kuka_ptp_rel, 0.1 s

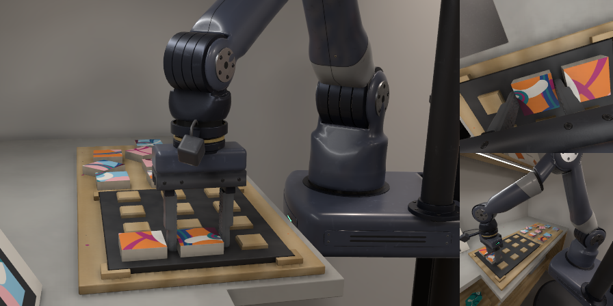R joints -55 40 82 0 58 -47, 335 395 34, 0 0 -100, 98 21 0, 57. Torso joints 426. Camera 323 1143 338, -3 -97 -25, -100 3 2

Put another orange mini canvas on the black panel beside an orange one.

PTP_REL {A1 0.06, A2 0.01, A3 0.15, A4 0.00, A5 -0.16, A6 -0.06}
GRIP(69.3)
